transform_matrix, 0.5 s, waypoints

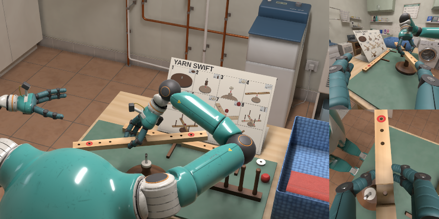R 406 -8 164, -26 49 -83, 88 48 0, 27, tips 0 -22 144, 12 22 146, -12 22 146. L 429 267 231, 43 -90 -7, -90 -43 0, 126, tips 0 75 145, 12 -74 147, -12 -74 147. Base. Camera -824 -557 1225, 78 27 -57, 34 -94 2
right matrix: -0.395 0.880 -0.264 0.406 0.730 0.476 0.491 -0.008 0.557 0.001 -0.830 0.164; gripper: 0.027; thumb: 0.000 -0.022 0.144; index: 0.012 0.022 0.146; middle: -0.012 0.022 0.146
left matrix: 0.031 -0.903 0.429 0.429 -0.062 -0.430 -0.901 0.267 0.998 0.001 -0.069 0.231; gripper: 0.126; thumb: 0.000 0.075 0.145; index: 0.012 -0.074 0.147; middle: -0.012 -0.074 0.147
base: 0.000 0.000 0.000

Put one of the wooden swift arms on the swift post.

right matrix: -0.391 0.885 -0.252 0.383 0.728 0.465 0.504 -0.030 0.563 0.013 -0.826 0.163; gripper: 0.012; thumb: 0.000 0.010 0.127; index: 0.012 -0.004 0.135; middle: -0.012 -0.004 0.135
left matrix: 0.031 -0.903 0.429 0.429 -0.062 -0.430 -0.901 0.267 0.998 0.001 -0.070 0.231
